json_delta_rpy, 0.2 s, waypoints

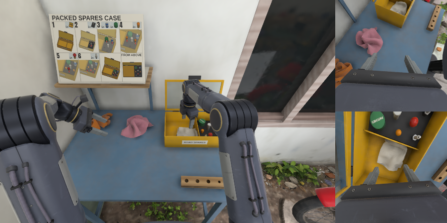R 614 -109 129, 0 -1 -100, -92 -39 0, 71. L 503 297 206, 22 -60 -77, -94 -35 0, 79. Base. Head 0 41. Camera 58 1 697, 75 0 -66, 0 -100 0

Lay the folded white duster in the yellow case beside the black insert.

{"right": {"position": {"x": -3.6, "y": 7.8, "z": -3.0}, "rotation": {"roll": 0.5, "pitch": 0.1, "yaw": 8.6}, "grip": 0.61}, "left": {"position": {"x": 0.0, "y": -0.1, "z": 0.0}}, "base": {"forward": 0.0, "left": -0.2, "turn_left": 0.0}}
